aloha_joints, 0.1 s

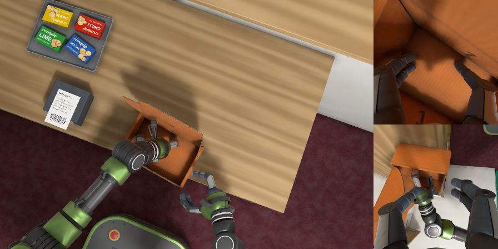R joints 5 -16 101 63 -41 155, 461 -88 907, 20 70 -68, -97 3 -26, 60, tips 0 -39 145, 12 38 146, -12 38 146. L joints -16 6 75 27 -46 109, 558 76 802, 28 16 -95, 38 -92 -4, 80, tips 0 49 146, 12 -48 147, -12 -49 147. Torso joints 735. Base. Camera 427 -82 2309, 14 6 -99, 40 -92 0
[-0.285, 0.099, 1.308, 0.463, -0.809, 1.906, 0.63, 0.000, 0.049, 0.146, 0.012, -0.048, 0.147, -0.012, -0.049, 0.147, 0.082, -0.279, 1.767, 1.102, -0.714, 2.704, 0.47, 0.000, -0.039, 0.145, 0.012, 0.038, 0.146, -0.012, 0.038, 0.146, 0.735, 0.000, 0.000, 0.000]

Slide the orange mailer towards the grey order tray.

[-0.286, 0.097, 1.313, 0.462, -0.810, 1.908, 0.66, 0.000, 0.052, 0.146, 0.012, -0.048, 0.147, -0.012, -0.047, 0.148, 0.082, -0.279, 1.769, 1.100, -0.714, 2.707, 0.48, 0.000, -0.039, 0.145, 0.012, 0.038, 0.147, -0.012, 0.038, 0.146, 0.734, 0.000, 0.000, 0.000]
